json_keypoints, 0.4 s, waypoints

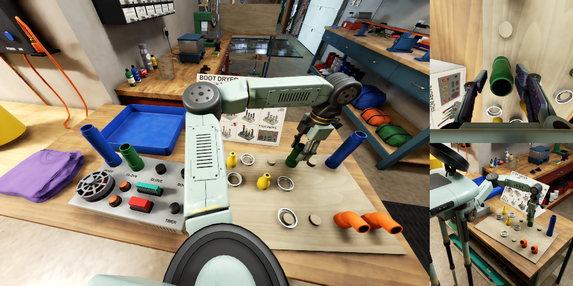R 648 -254 96, 0 0 -100, -97 -23 0, 57. Base. Camera 236 12 517, 69 11 -72, 16 -99 0
{"arm": {"points": [648.3, -254.4, 216.1, 685.0, -245.2, 96.0, 610.5, -262.5, 96.3]}, "base": [0.0, 0.0, 0.000]}

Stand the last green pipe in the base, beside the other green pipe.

{"arm": {"points": [648.3, -254.3, 212.0, 685.1, -245.2, 91.9, 610.6, -262.5, 92.1]}, "base": [-0.1, 0.1, 0.000]}
